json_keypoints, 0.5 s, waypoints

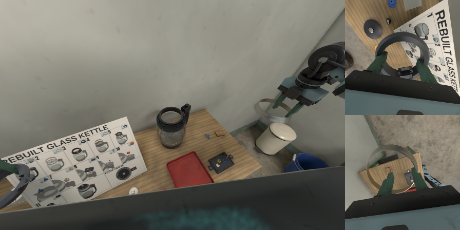R 397 -499 302, 0 -1 -100, -97 -24 0, 46. L 234 432 285, -1 0 -100, 94 -35 -1, 75. Base. Camera 101 -9 638, 69 -8 -72, -12 -99 0
{"right": {"points": [396.7, -497.3, 421.5, 429.3, -491.3, 301.6, 365.3, -506.8, 301.5]}, "left": {"points": [235.0, 431.7, 405.3, 278.6, 415.4, 285.0, 189.5, 448.4, 285.7]}, "base": [0.0, 0.0, 0.000]}

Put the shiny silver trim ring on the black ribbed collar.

{"right": {"points": [396.9, -497.5, 421.0, 429.4, -491.4, 301.0, 365.4, -507.0, 301.0]}, "left": {"points": [322.0, 320.6, 434.3, 346.2, 260.0, 314.5, 296.2, 380.0, 314.2]}}
